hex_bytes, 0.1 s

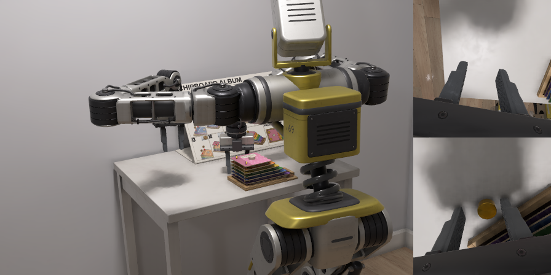R 70 638 1748, 0 100 0, 100 0 -4, 49. L -132 509 1631, 0 100 1, 95 0 31, 40. Base. Camera 653, -2 29 96, 100 5 0

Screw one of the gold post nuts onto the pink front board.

800800800800800800EA7800800800800800800A26800800800
